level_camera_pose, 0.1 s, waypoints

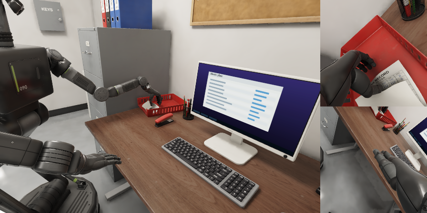R -216 469 437, 2 100 5, 39 -5 92, 29, tips 56 104 75, 27 143 97, 4 153 102, -18 145 97, -40 123 85. L -25 509 1239, 1 100 1, -91 2 -41, 53, tips 15 -13 124, 21 -81 126, 4 -81 126, -13 -78 122, -29 -82 110. Camera 1285, 1 39 92, 100 -2 0
R446617359502600505539495592029t500500500i500500500m500500500r500500500l500500500 L494627560501600501409502459053t500500500i500500500m500500500r500500500l500500500

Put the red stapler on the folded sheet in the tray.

Rt499500500m500499501r501499501 L496614558501600501409502459058t500502499i500498500m500497500r501494499l502496499
